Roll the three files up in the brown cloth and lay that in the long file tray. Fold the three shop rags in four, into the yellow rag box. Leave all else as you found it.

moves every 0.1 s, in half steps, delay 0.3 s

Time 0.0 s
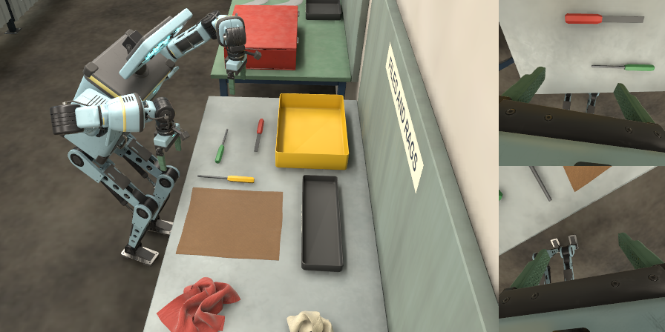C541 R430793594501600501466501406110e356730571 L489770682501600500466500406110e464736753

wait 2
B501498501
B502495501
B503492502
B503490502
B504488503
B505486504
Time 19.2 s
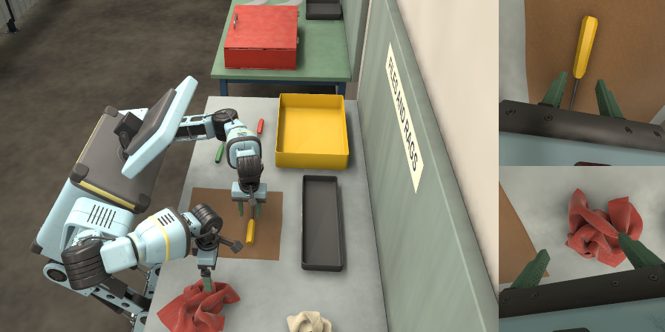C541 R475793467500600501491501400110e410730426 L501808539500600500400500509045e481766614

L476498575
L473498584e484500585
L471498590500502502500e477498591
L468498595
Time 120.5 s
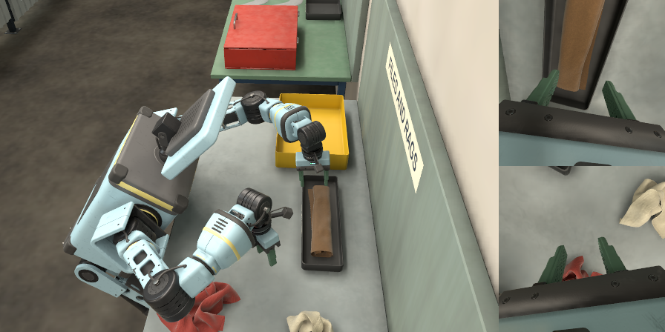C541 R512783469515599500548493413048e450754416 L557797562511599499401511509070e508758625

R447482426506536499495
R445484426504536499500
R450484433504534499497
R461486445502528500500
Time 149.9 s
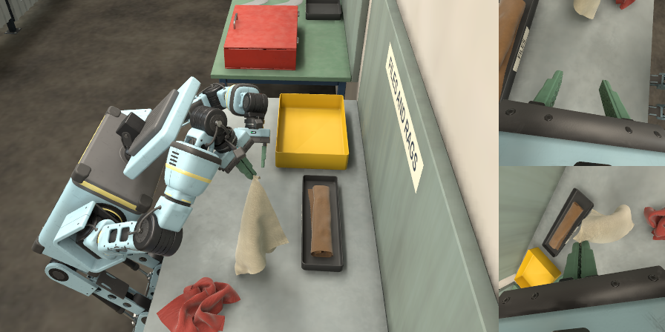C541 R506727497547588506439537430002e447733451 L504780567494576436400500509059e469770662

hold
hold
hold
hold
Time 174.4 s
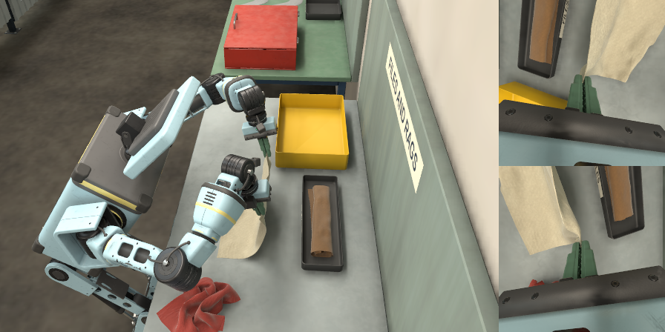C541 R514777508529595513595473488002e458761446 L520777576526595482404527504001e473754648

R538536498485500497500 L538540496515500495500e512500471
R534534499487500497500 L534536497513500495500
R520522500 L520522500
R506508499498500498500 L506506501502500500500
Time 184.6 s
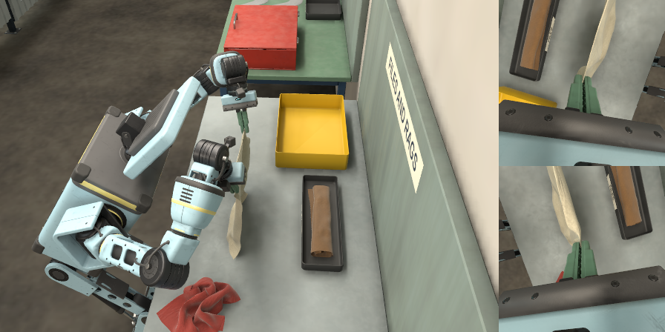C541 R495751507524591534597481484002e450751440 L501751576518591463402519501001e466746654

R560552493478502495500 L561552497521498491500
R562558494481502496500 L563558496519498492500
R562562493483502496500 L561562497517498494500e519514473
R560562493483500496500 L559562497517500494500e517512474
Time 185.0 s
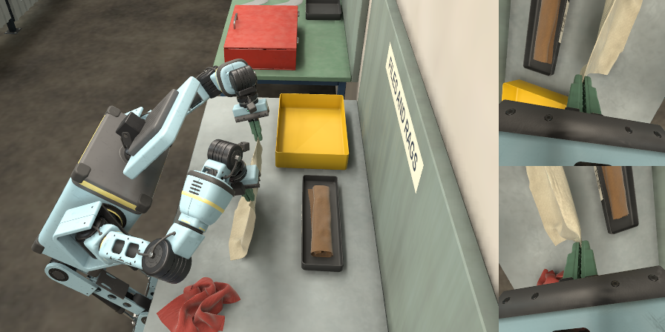C541 R507760506529594517595473486002e453750445 L513760576525594478404527503001e470746648

R553562497487500497500 L553562497513500493500
R548560496491500496500 L549562497507500494500
R544558496493500495500 L545558498505500497500
R540554497495500497500 L540554497505500497500
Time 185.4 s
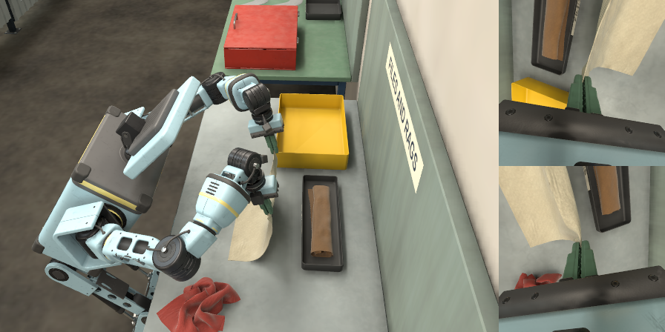C541 R520774504531595504595470490002e458755449 L527774575530595491405530506001e474750642

R530542497495500497500 L530542497505500495500
R518528498493500497500 L518528498505500495500
R500512500495500495500e497496497 L500512500503500495500
R486502501499500494500 L486502501501500494500
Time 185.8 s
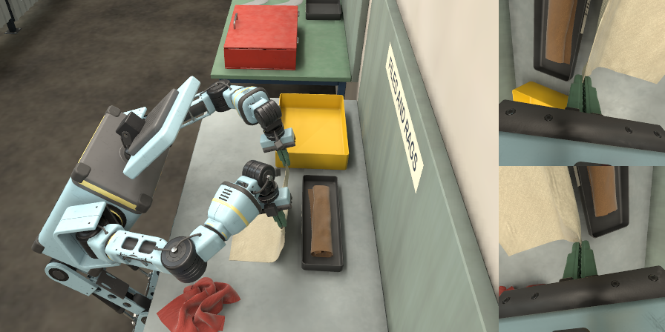C541 R530787503533594499594467491002e461760452 L536787574532595495406532508001e477756639

R471496500501500494500 L472496504501500494500e489490523
R462496502501500494500 L460496503501500494500
R456496504499500494500 L456496504499500494500
R454498504499500494500 L454498504499500494500
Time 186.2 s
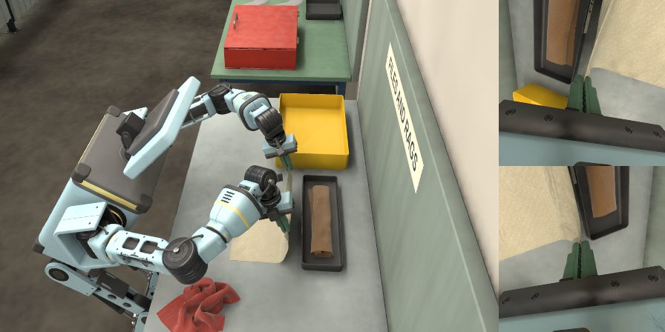C541 R529789503536593497593464492002e459760449 L536789574536593497407537508001e476756641

R454504504501500494500 L454504504499500494500
R455510502500500492500 L456510504500500492500
R455518502500500492500 L454518504500500492500
R452526504498500492500 L449526503498500492500e488504527
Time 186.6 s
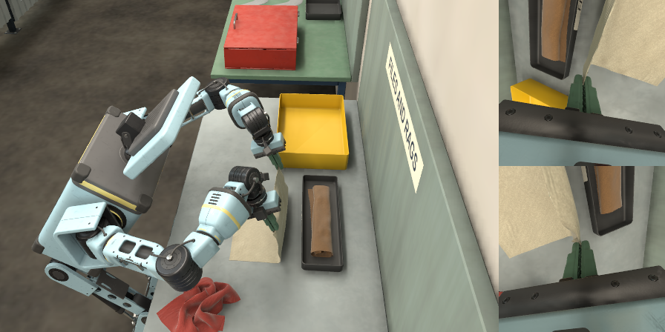C541 R519788504541591496591459492002e456761443 L526789575541591496409541508001e474755648

R448534505498500492500 L447532503498500492500e488506527
R447534503500500492500 L449534503500500492500e492510520
R467522501 L470524503e496508511
R490508500 L490508500
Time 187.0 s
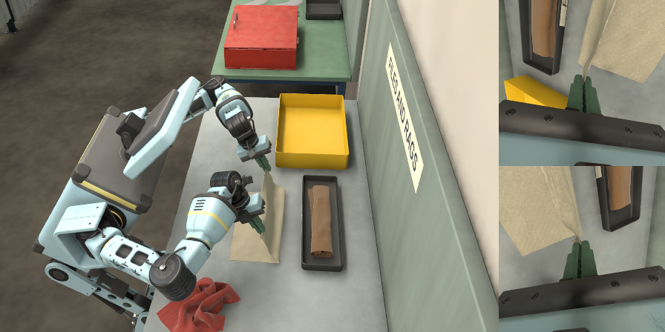C541 R509793505547588496588453492002e453763438 L515793576547588495412547507001e471756654

hold
hold
hold
hold
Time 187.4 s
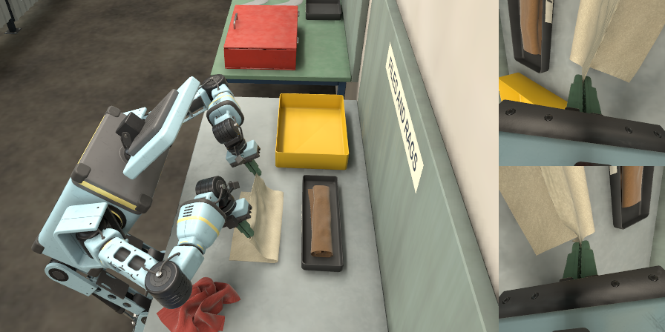C541 R503797505550587496586450492002e451765436 L509797576550587496414550507001e471757655

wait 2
R498502498500500498500 L498502500500500498500
R483520496498500492500 L481520498498500492500
R466538493499500484500e483512477 L466538495499500486500
R461544492498498482500 L462544494500500482500
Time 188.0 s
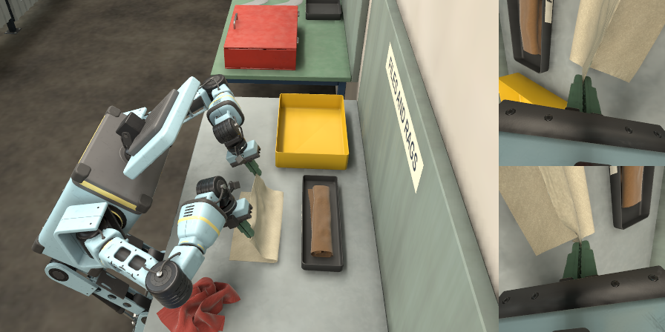C541 R503797505550587496586450492002e451765436 L509797576550587496414550507001e471757655

R466542495499498484500 L466544495500500482500
R472544496499500484500 L473544498499500484500
R479542496499500484500 L477542499499500484500
R481538498499500484500 L482538500499500484500
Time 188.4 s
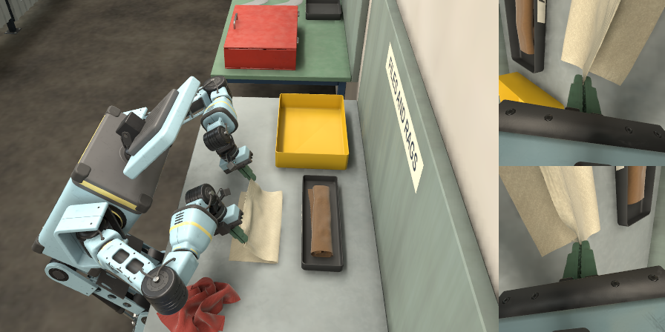C541 R496805504559581495580441493002e448769431 L503805576559580495420559507001e471761656

R484536500499500486500 L485536499499500486500
R490532500500500492500 L490532500500500492500e508516490
R494528499e500512500 L492528500e505510495
R496516499e500508500 L496516501
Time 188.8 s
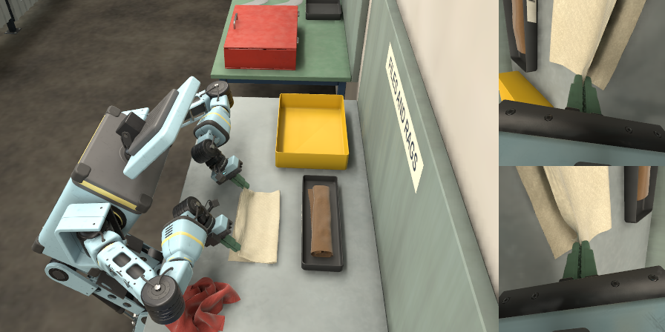C541 R491814504568573494572431494002e448775430 L498814575568573494428569506001e473767655

R498504500e500504500
L500500500
hold
R500502500500500500510 L500502500500500500510
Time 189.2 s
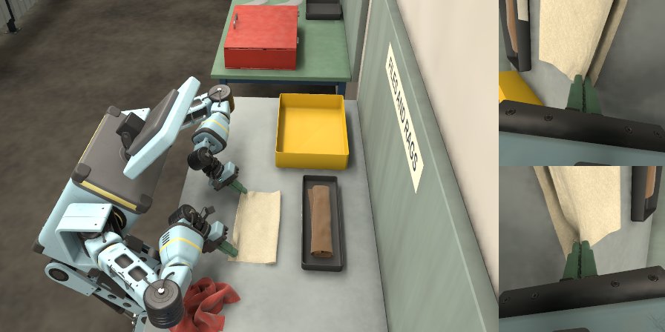C541 R490819503570571494571430494002e447777430 L497819575570571494429570506001e474768654

R500500500500500500506 L500500500500500500506
R498498500 L498498500500500502508
R498496500500500502504 L496498501
R496494501501500504508 L494494501500500502508
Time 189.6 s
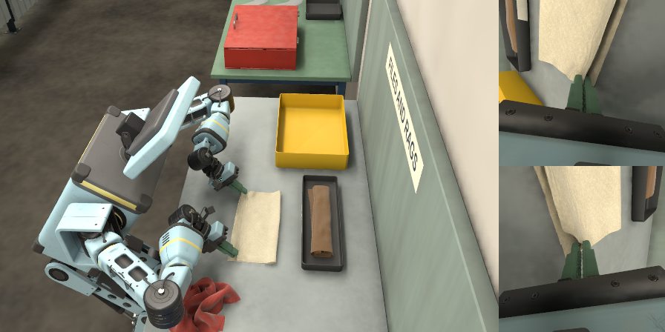C541 R490819504570571494571430494012e448777430 L497819575570571494429571506009e474768654

R488492501501500512500 L488492501500500510500
R482486500500500518500 L482486500500500520500
R480480500501500522500 L480480502501500524500
R482476502501500524510 L484476501501500524510
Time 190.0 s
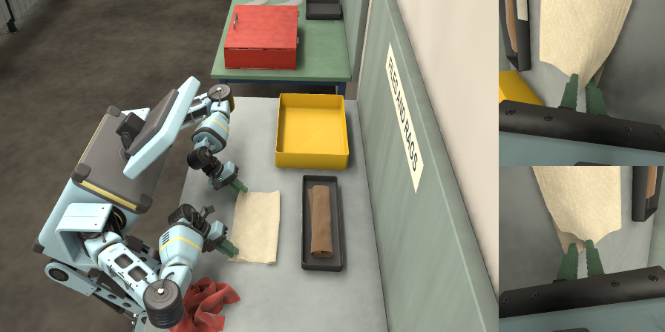C541 R489818504568573494573432494014e447776430 L495818576568573494427569506013e474767654

R490472502501500524500 L492470500501500524500
R498468502502502528508 L498466498502500526508
R507462505503502530500 L505460495502500528500
R514456507502500528508e510468516 L512456491503500530508e500472484
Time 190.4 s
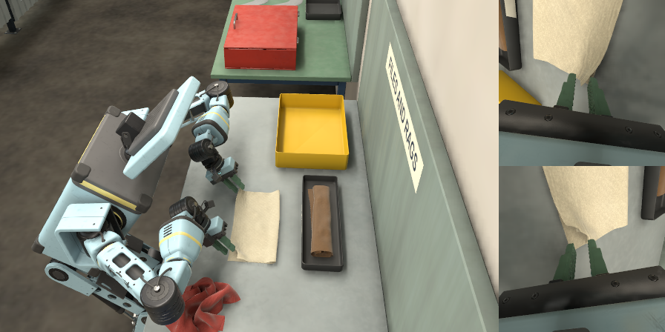C541 R485813504555584495583445493024e447771430 L492813576554584495417555507023e472763655

R522448507502500528500 L520448487503500530500
R524448507502500526500 L524448487502500526500
R515468505501500516500 L515468493501500516500
hold
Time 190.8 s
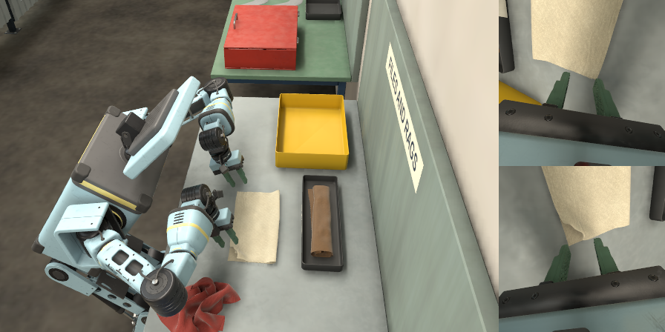C541 R487804505535594497593465492040e450764434 L493804575535594497407535508039e472758653

L500500500
L500500500500500498500
hold
hold
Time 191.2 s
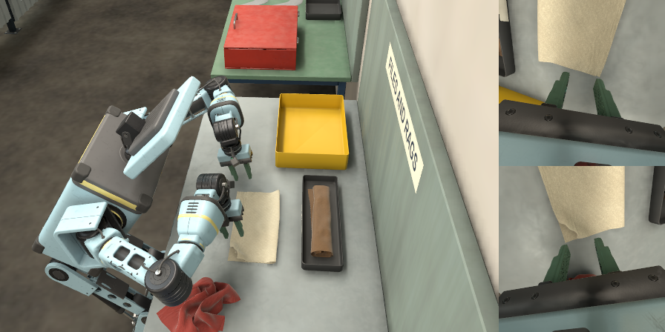C541 R490798506525597498596474491040e451763436 L496798573525597498404525508039e473756650

R502502500 L502502502
hold
hold
R502500500
